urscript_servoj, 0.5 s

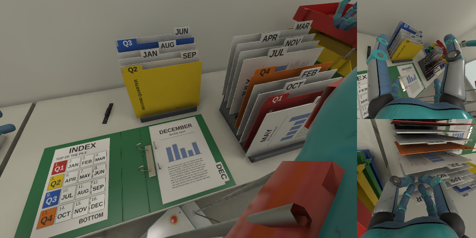R joints -38 118 -34 74 -1 59 88, 180 -701 1072, 14 32 -94, 93 27 24, 13, tips 0 -13 123, 14 0 123, 0 13 123, -13 0 124. L joints 23 43 -41 101 -63 30 -72, 450 90 1075, 31 -93 -18, 6 -17 98, 126, tips 0 73 123, 73 0 123, 0 -73 123, -73 0 123. Torso joints 627. Base. Head -40 52. Camera 133 -48 1214, 47 -40 -79, -64 -77 0
servoj([-0.6617, 2.0602, -0.5980, 1.2872, -0.0102, 1.0284, 1.5375]) # right
rq_move(228) # right
set_thumb([0.000, -0.013, 0.123]) # right
set_index([0.014, 0.000, 0.123]) # right
set_middle([0.000, 0.013, 0.123]) # right
set_ring([-0.013, 0.000, 0.124]) # right
servoj([0.4002, 0.7533, -0.7100, 1.7700, -1.1009, 0.5195, -1.2578]) # left
rq_move(0) # left
set_thumb([0.000, 0.073, 0.123]) # left
set_index([0.073, 0.000, 0.123]) # left
set_middle([0.000, -0.073, 0.123]) # left
set_ring([-0.073, 0.000, 0.123]) # left
set_torso([0.627])
set_base([0.000, 0.000, 0.0000])
set_head([-0.6982, 0.9065])

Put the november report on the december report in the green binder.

servoj([-0.6522, 1.9609, -0.4835, 1.2071, -0.1581, 1.0010, 1.5749]) # right
rq_move(227) # right
set_index([0.014, 0.000, 0.124]) # right
set_middle([0.000, 0.014, 0.123]) # right
set_ring([-0.013, 0.000, 0.123]) # right
set_base([0.000, 0.000, 0.0001])
